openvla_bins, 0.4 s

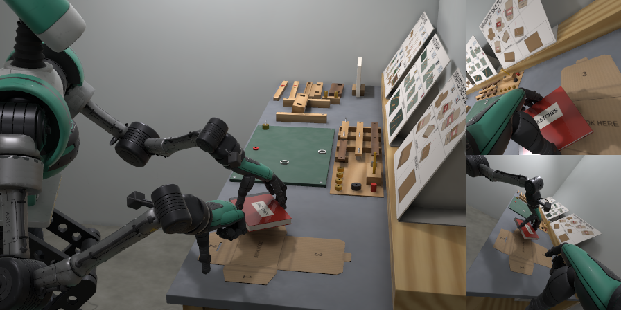R -20 173 1220, 20 78 59, 50 -60 62, 72, tips 15 -12 123, 15 105 124, 6 44 74, -10 40 66, -21 39 60. L 65 126 1522, 4 93 36, -95 15 -28, 96, tips 15 11 123, 21 -104 124, 4 -104 125, -12 -104 121, -28 -96 106. Base. Camera 724, -2 -93 -35

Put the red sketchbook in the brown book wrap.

128 128 128 128 128 128 190 128 128 128 128 128 128 128 128 128 128 128 128 128 128 128 125 143 97 130 177 148 228 128 128 128 128 128 128 128 128 128 128 128 128 128 128 128 128 128 128
